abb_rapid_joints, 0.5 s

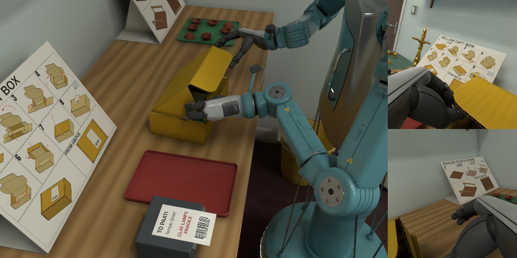R joints 25 42 -64 135 -32 -93 138, 439 -170 127, 71 36 -61, 54 -83 14, 94, tips 15 -8 124, 21 101 125, 4 101 125. L joints 16 25 -55 119 -50 -75 140, 485 116 118, 81 -40 -43, -51 -84 -18, 0, tips 18 -39 124, 21 -53 125, 4 -50 124. Torso joints 315. Base. Camera 311 893 700, 16 -76 -64, -98 -21 0
T_ROB_R: MoveAbsJ [24.8,42.1,-64.0,135.4,-31.8,-92.6,137.6], vmax, fine, tool0;
T_ROB_R: g_MoveTo 93.8;
T_ROB_R: Set_thumb [15.1,-7.8,124.3];
T_ROB_R: Set_index [21.5,101.1,125.4];
T_ROB_R: Set_middle [4.2,100.9,125.3];
T_ROB_L: MoveAbsJ [16.0,25.4,-54.7,118.7,-50.0,-75.4,139.5], vmax, fine, tool0;
T_ROB_L: g_MoveTo 0.0;
T_ROB_L: Set_thumb [17.7,-39.4,124.1];
T_ROB_L: Set_index [21.5,-53.4,124.8];
T_ROB_L: Set_middle [4.5,-49.9,124.2];
Set_torso [314.7];
Set_base [0.0,0.0,0.0];

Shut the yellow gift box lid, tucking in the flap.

T_ROB_R: MoveAbsJ [44.2,48.1,-52.8,137.8,17.0,-93.0,110.8], vmax, fine, tool0;
T_ROB_R: g_MoveTo 93.7;
T_ROB_R: Set_thumb [15.2,-7.9,124.4];
T_ROB_R: Set_index [21.4,101.0,125.5];
T_ROB_R: Set_middle [4.2,101.6,125.3];
T_ROB_L: MoveAbsJ [16.2,25.7,-54.8,118.5,-49.1,-75.0,139.0], vmax, fine, tool0;
T_ROB_L: Set_thumb [11.7,-68.4,109.1];
T_ROB_L: Set_index [19.0,-32.2,114.1];
T_ROB_L: Set_middle [4.8,-45.7,122.1];
Set_base [-0.2,-0.2,0.0];
